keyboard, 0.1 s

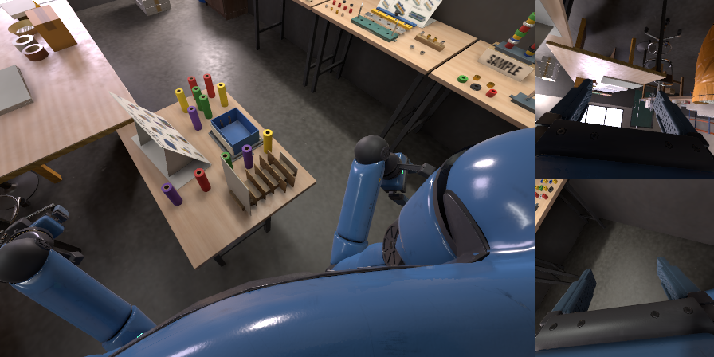R 407 583 319, 73 68 -5, -27 22 -94, 94. L -581 564 197, -62 60 50, -63 0 -78, 94. Base. Camera 1755, 0 86 51, 100 0 0

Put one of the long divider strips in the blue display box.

B -4 -20 1.4
